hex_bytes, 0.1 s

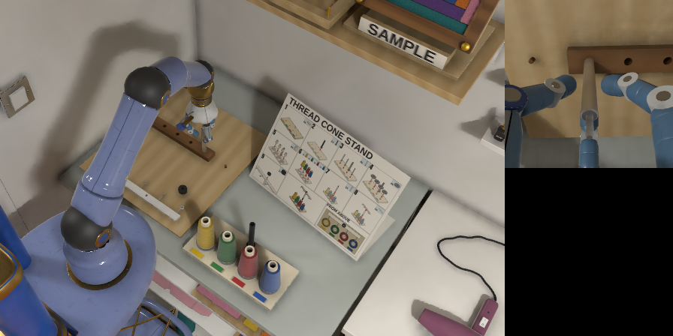R -93 1327 1102, 0 100 1, -38 -1 92, 26, tips 0 -22 146, 18 11 146, -18 11 146. Base. Camera 1439, 3 80 59, 100 -4 0

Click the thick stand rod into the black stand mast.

7FF80182C800800800CEC800800800800800800800800800800800800
